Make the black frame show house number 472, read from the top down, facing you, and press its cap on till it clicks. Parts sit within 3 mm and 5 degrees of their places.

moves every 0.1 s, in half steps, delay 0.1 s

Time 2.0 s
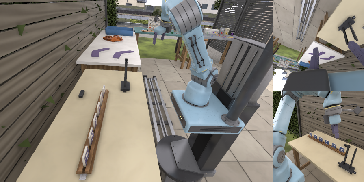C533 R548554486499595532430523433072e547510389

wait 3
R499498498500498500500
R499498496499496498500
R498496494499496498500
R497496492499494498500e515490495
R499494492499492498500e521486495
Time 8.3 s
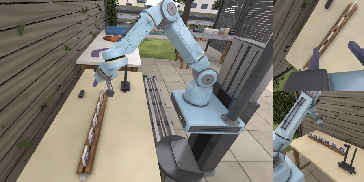C533 R462594377447580529556507582072e532514423

R507542404507472502500e474534450
R511540409507474502500e480532450
R514540413505474502500e485532450
R516538418505476502500e486530454
R518536424505478502500e489528455
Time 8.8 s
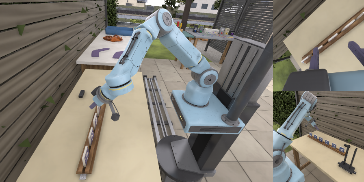C533 R465604355440577521537503593072e527523409

R519532428505478502500e491526456
R521532433504480501500
R523532437503482501500
R522528442503482503500
R522526448503484501500
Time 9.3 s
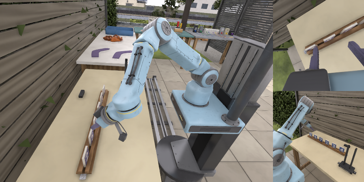C533 R472614336435575511517500599072e526530397

R522522452503486501500e497522473
R520520459503488501500
R518520462503488501500
R516516467503490501500
R514514474501492502500
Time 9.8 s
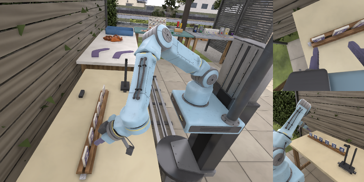C533 R477619325434575506506498600072e526534390

R512510481500494500500
R510508486500496500500
R505506490500496500500
hold
hold
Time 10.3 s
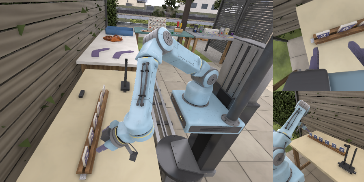C533 R479620322433575503503498600072e526536388

R489516498501496502494
R475534496499494504500
R462550494498490507500
R456556494496486508500e472552504
R456556496498490505500e472554505
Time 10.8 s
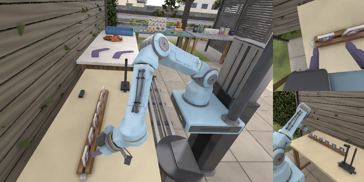C533 R471632321430571497494499600066e522544387

R461546499499494504500
R473532501
R480522505
R489510504
hold
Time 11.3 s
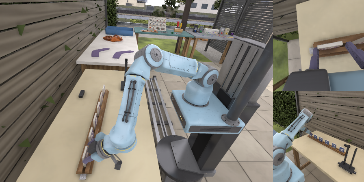C533 R465638321429570495493499600066e518552387

hold
R500500500500500500481
hold
hold
hold
hold
